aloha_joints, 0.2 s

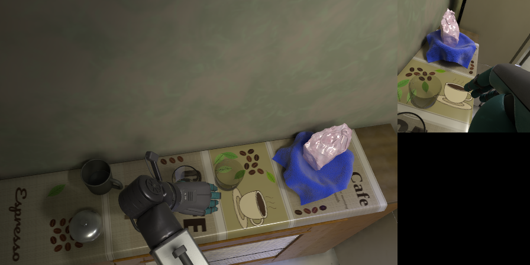R joints 21 98 184 138 103 -58, 617 -366 1082, 18 -28 -94, -82 -57 1, 93, tips 15 -9 122, 22 102 120, 3 104 123, -13 105 120, -28 101 99. Torso joints 668. Camera 460 -65 1982, 23 -43 -87, -83 -56 6
[0.366, 1.717, 0.184, 2.406, 1.801, -1.009, 1.00, 0.015, -0.009, 0.122, 0.022, 0.102, 0.120, 0.003, 0.104, 0.123, -0.013, 0.105, 0.120, -0.028, 0.101, 0.099, 0.668]

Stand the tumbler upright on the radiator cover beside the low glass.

done
